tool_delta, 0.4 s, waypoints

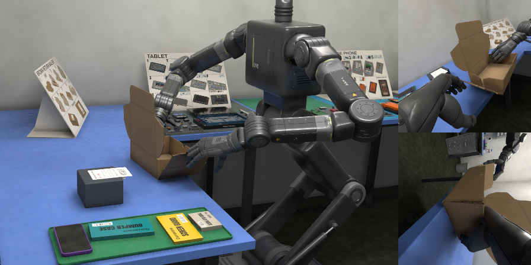R -180 601 1809, -62 70 -36, 46 -5 -88, 4, tips 11 39 123, 21 57 124, 4 59 124, -13 60 121, -28 60 109. L 38 541 1530, -23 89 40, 96 28 -8, 66, tips 15 -6 125, 21 -87 126, 4 -88 125, -12 -87 122, -27 -90 109. Base. Camera 623, 1 28 96, 100 -4 0

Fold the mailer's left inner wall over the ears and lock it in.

R509497510501497499496t506519493i499492497m500496498r500499499l500500500 L561447502501480516496t500497500i500501500m500501500r500501500l500502500 B500500500
